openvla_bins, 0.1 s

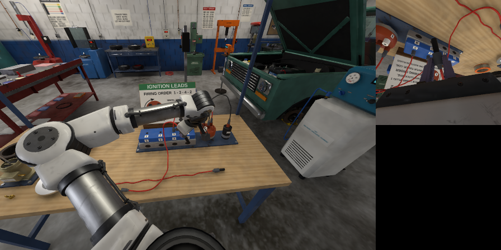R -18 37 578, -28 46 84, -65 56 -52, 20. Base. Camera 653, 0 -79 -62

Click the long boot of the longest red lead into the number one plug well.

107 119 126 134 125 139 0 128 128 128
